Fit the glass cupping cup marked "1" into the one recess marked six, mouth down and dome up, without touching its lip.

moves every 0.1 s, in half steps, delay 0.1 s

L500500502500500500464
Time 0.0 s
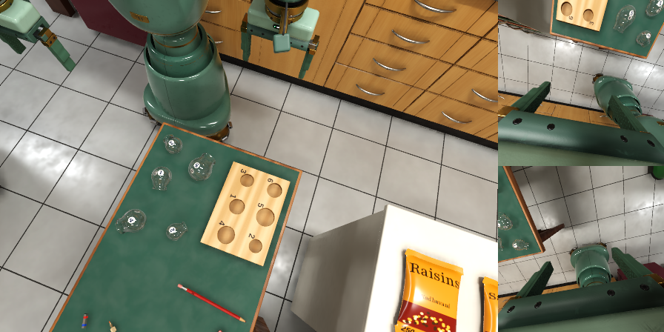C570 R400621352500600501406500533110e340565392 L520615347500600500406501533110e561590397

L492504498
R500498502 L481510494501498496500
R500498502 L460522486501494494500
L435536477500492492500
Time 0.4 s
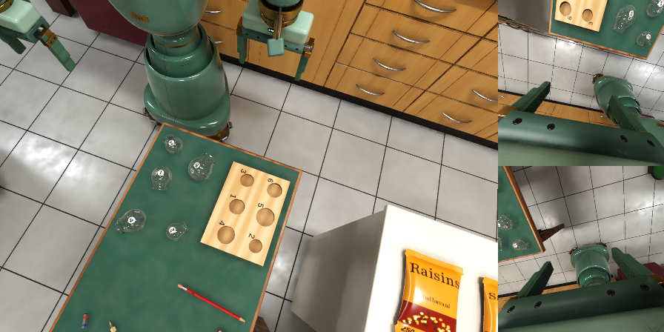C570 R400621352500600501406500533110e340565392 L517617346502600500405502532103e561589396

L421544468497490493500
L414548463493490495500
L410548460489490496500
L408546458486492497500
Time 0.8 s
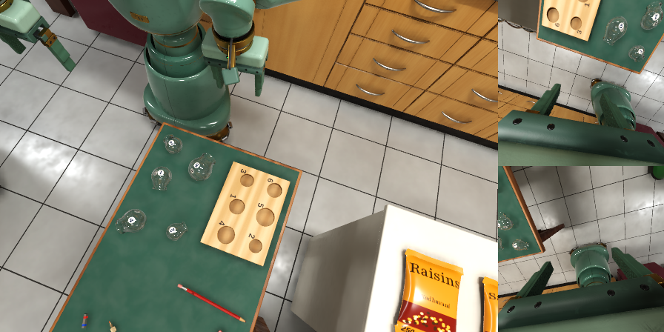C570 R400621352500600501406500533110e340565392 L500626339508600499404509525074e555581383

L407546453484492501500e442462430
L410544448479492504500e437462435
L413542444476494506500e434464440
L413542442474496507500e430470443
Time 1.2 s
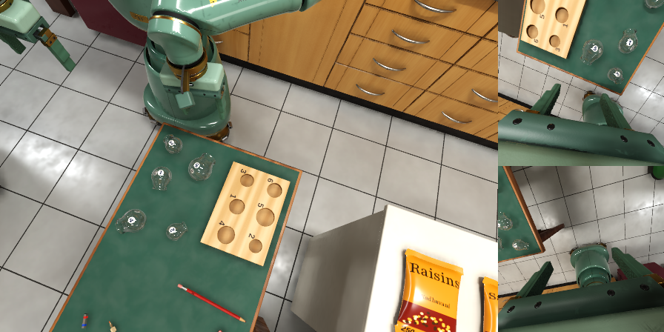C570 R400621352500600501406500533110e340565392 L479637327509598485402512517074e538571364

L414544438471494511500e428476449
L417546433471496513500e428486451
L425548434473498515500e431492458
Re500500500 L434550440475498515500e441508466
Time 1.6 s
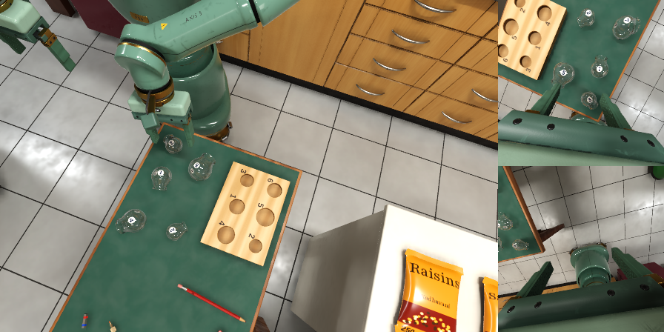C570 R400621351500600501406500533110e340565392 L463646315505595469401509512074e526567355

L452548452479498514500
L472540468485500513500
L487528483
L495514493497500506500
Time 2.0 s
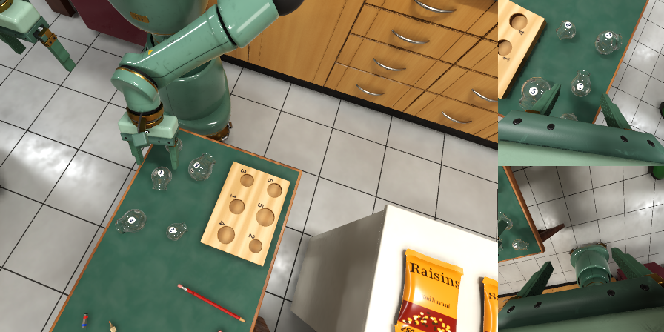C570 R400621352500600501406500533110e340565392 L455656306497590457401502511074e516571350

hold
L500500500
hold
hold
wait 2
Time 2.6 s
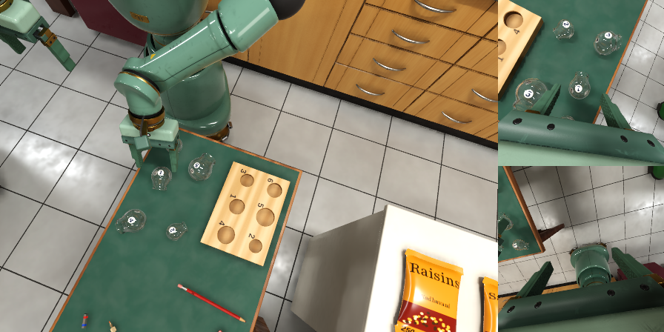C570 R400621352500600501406500533110e340565392 L454657305495590457401500510074e516572349

hold
L502498502
hold
L500498502
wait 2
L499514494500502500500e491500496
L501532486e483500493
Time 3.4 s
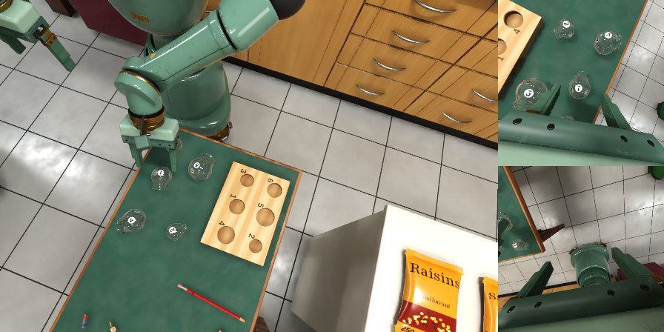C570 R400621352500600501406500533110e340565392 L454658305495590457401500511074e516572349

L501542484498502500500
L499544485
L498540489
L499530494500500500490
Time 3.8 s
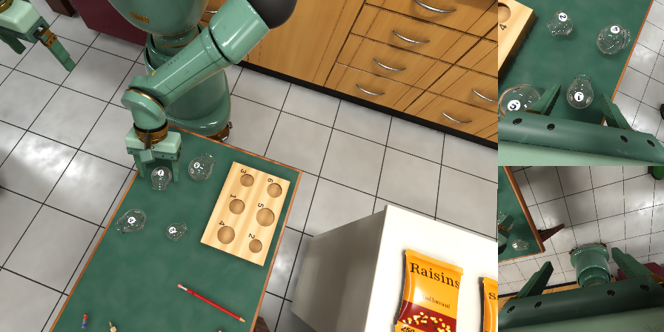C570 R400621352500600501406500533110e340565392 L454667302495590456401500512074e512575347

L499520496
L500510498
hold
hold
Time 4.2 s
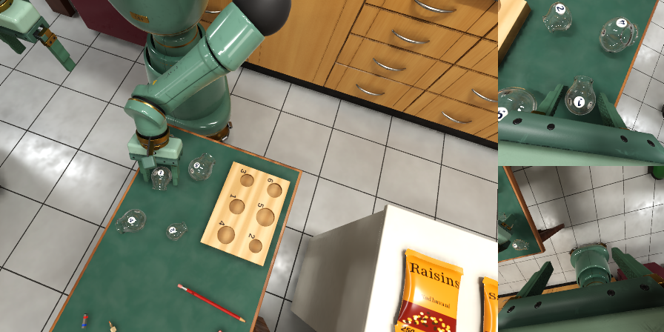C570 R400621352500600501406500533110e340565392 L454671301495590456401500512064e510578346

L500498500500500502474
L500500500
hold
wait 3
L500486502500502498500
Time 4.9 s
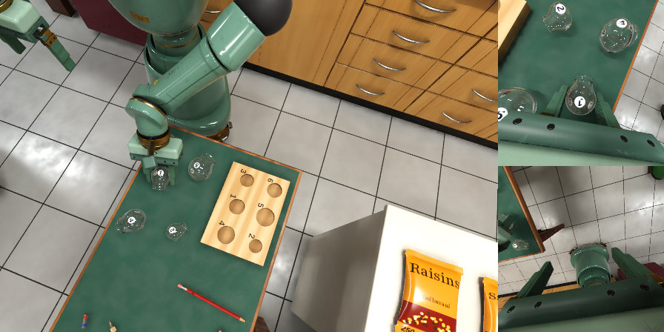C570 R400621352500600501406500533110e340565392 L454671301494590456401500512049e510578346

L502468500501504496500
L506450501504510491500
L512442502509518483500
L518446501512524478500e504464509
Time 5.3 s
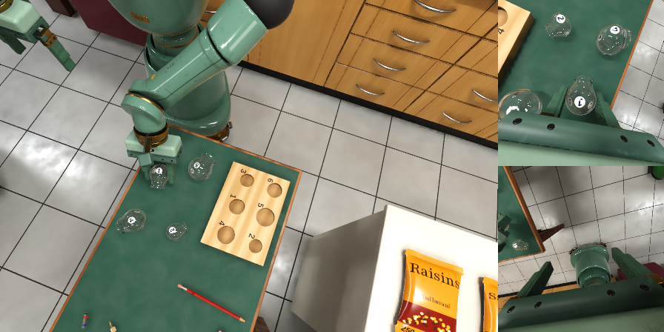C570 R400621352500600501406500533110e340565392 L455665301496590458401503516049e511574347

L525452499515526476500
L535462499515526476500
L541468498515526476500
L547474497513526476500
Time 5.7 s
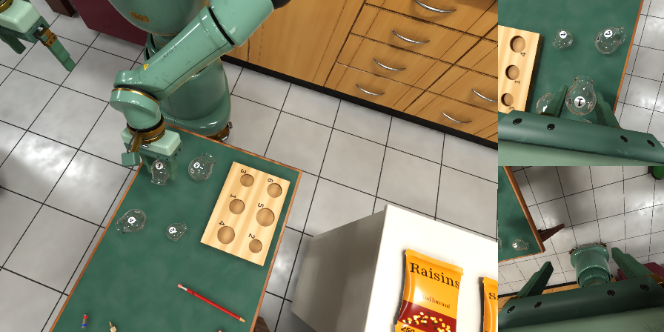C570 R400621352500600501406500533110e340565392 L460655301504594467408516535049e512567349

L549478497513526476500
L554484496513526476500
L556486497513526476500
L558488497515526476500e513502505
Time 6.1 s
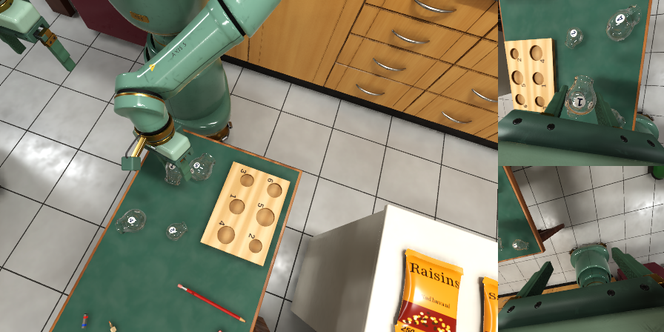C570 R400621352500600501406500533110e340565392 L471651300514596475420526554049e514565351

L556490497513526476500
L556494497512526478500
L558494495513526476500
L560494495513526476500
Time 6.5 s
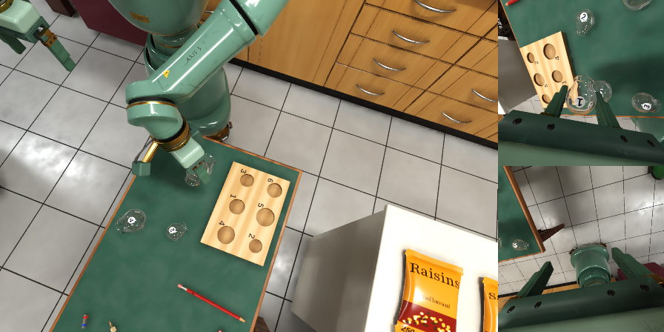C570 R400621352500600501406500533110e340565392 L483649299526595481438532571049e517565352

L558494495513526476500
L558496495512524478500
L558498497512524478500e514510503
L560500497513526476500
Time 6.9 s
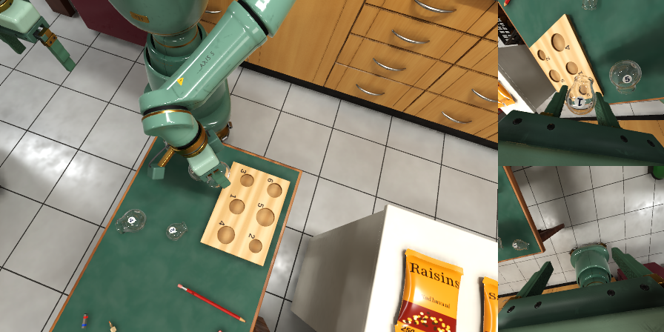C570 R400621352500600501406500533110e340565392 L495648298538591484459533585049e519565352

L560500495513526476500
L558500495513526476500
L558502495513526476500
L556504495513526476500
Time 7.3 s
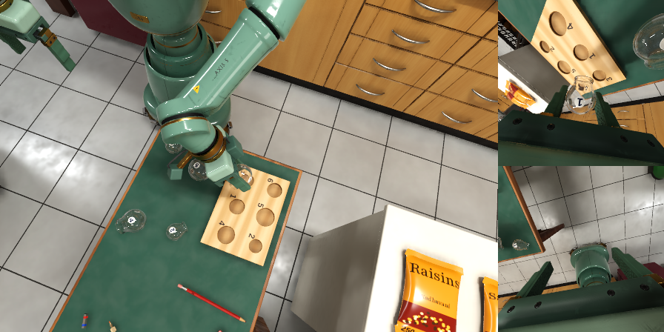C570 R400621352500600501406500533110e340565392 L508649297550585484482529594049e522567353

L554506494512526478500
L552510496512526478500e515516505
L551514498513526476500e517522505
L545520497513526476500e506520499
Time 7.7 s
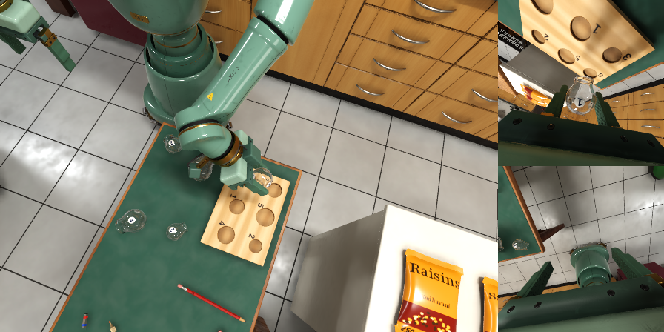C570 R400621352500600501406500533110e340565392 L520650295561577481505520598049e524570354

L538526495512526478500e501520496
L525530497512526480500e495520493
L516534499512524480500e480514486
L506528501509518483500e478506488
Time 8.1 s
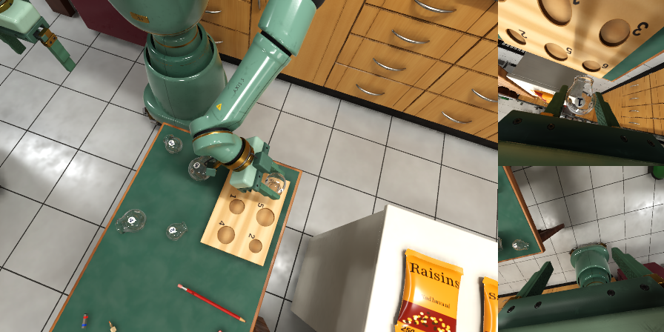C570 R400621351500600501406500533110e340565392 L528656294569569476526507596049e525574353

L502518500504512489500e478504488
L500510502503508494500
L500504502
hold
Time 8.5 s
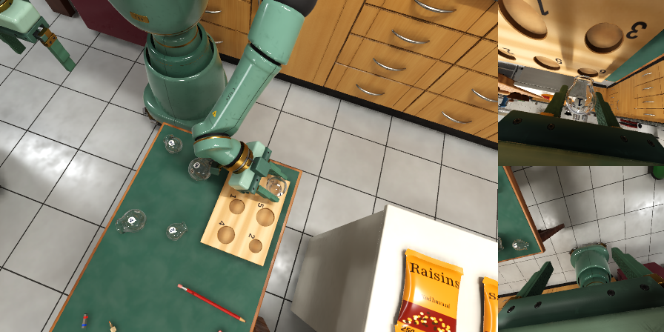C570 R400621351500600501406500533110e340565392 L529661294572563472537500593049e521575351

hold
hold
L500500502
L501504504
L501508504
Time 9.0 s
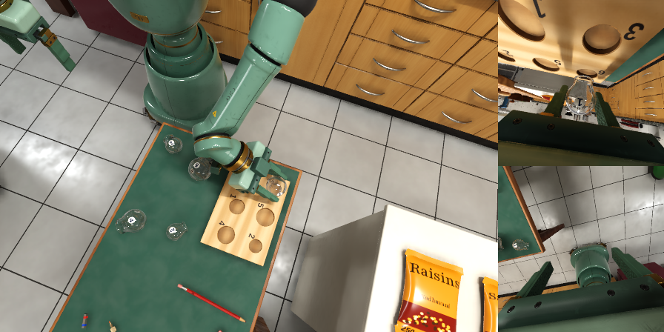C570 R400621352500600501406500533110e340565392 L529661294572563472537500593049e521575351

L501510504
L501510504
L501510504
L500510502
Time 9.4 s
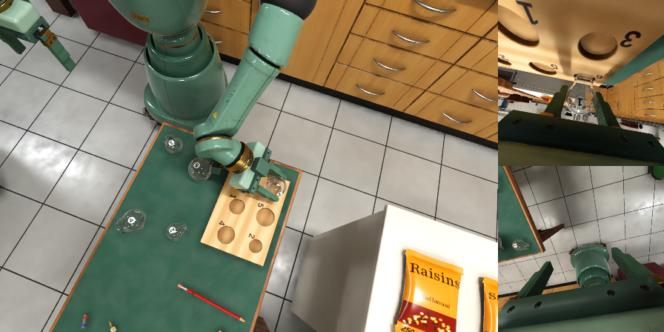C570 R400621352500600501406500533110e340565392 L530664295572563472537499593049e520577350

L500510500
L500508500
L500508502
L500498502
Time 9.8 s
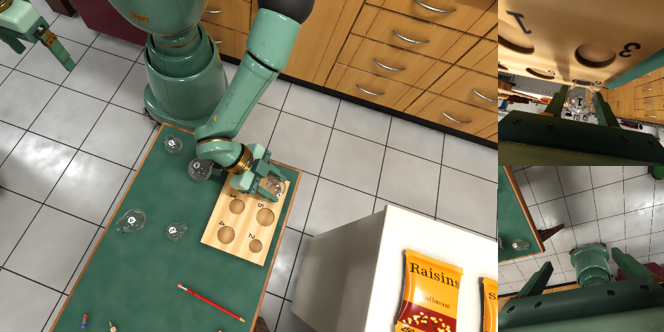C570 R400621352500600501406500533110e340565392 L530666295572563472537499593049e520578350

hold
hold
hold
hold
hold
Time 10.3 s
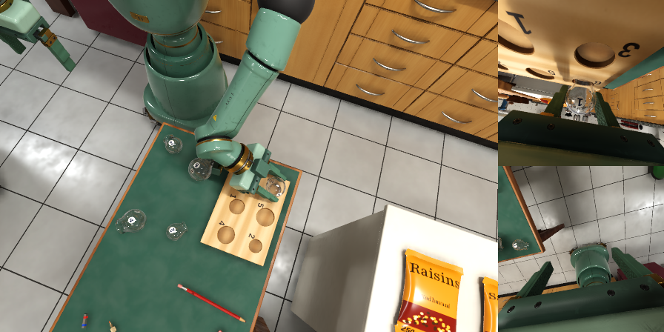C570 R400621352500600501406500533110e340565392 L530666295572563472537500593049e520578350

L500498500500500500525
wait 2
L500500502
L500498502
L497490504
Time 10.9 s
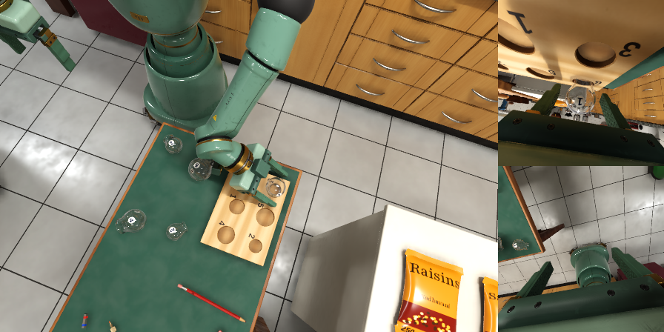C570 R400621352500600501406500533110e340565392 L530666295572563472537499593074e520578350

L493480505
L487464506
L482448507
L482432509
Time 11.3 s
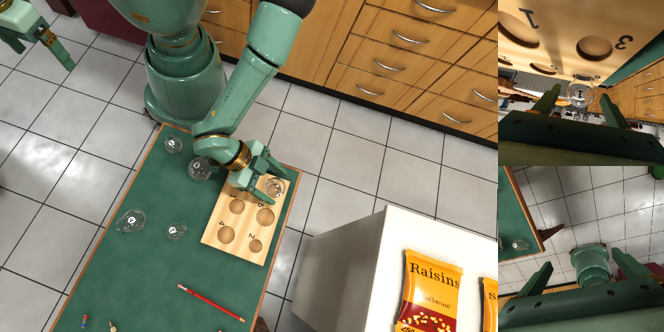C570 R400621352500600501406500533110e340565392 L528662296572564472537500593074e520575351

L482424509
L486428508e511464516
L489436506
L495456505
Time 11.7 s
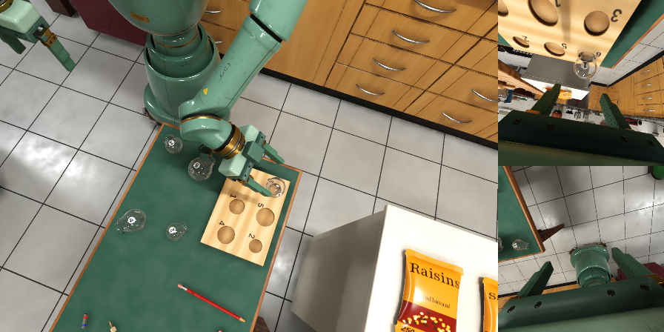C570 R400621352500600501406500533110e340565392 L524647298572564471537500593074e523566354

L497470504
hold
hold
L500498500
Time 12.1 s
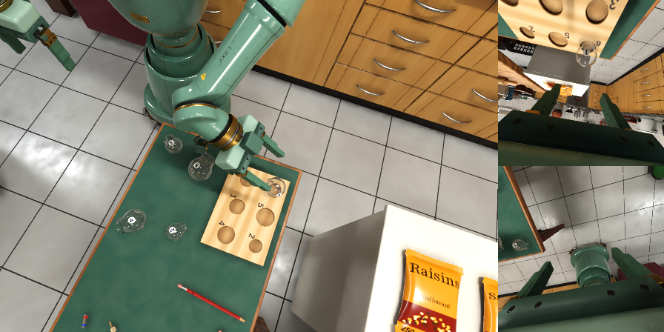C570 R400621352500600501406500533110e340565392 L523640298572564472537500593074e524562356

hold
hold
hold
hold
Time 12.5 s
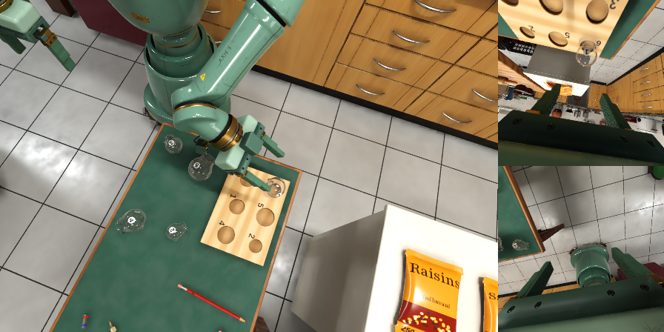C570 R400621352500600501406500533110e340565392 L523640298572564472537499593074e523562356

hold
hold
hold
hold
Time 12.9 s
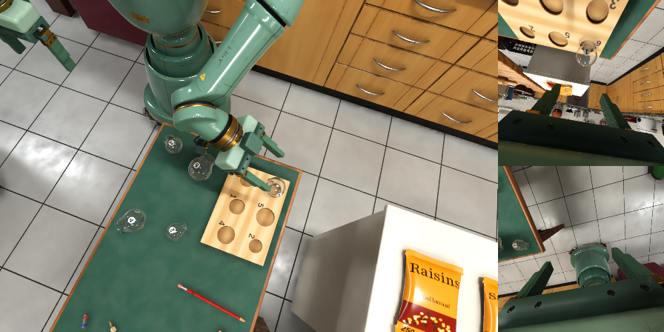C570 R400621352500600501406500533110e340565392 L523640298572564472537500593074e523562356

hold
hold
hold
hold
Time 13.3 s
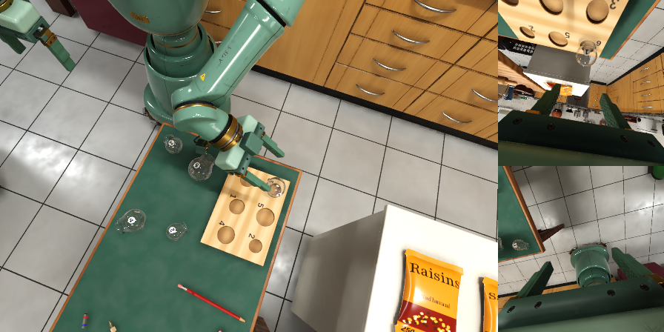C570 R400621352500600501406500533110e340565392 L523640298572564472537500593074e523562356

done
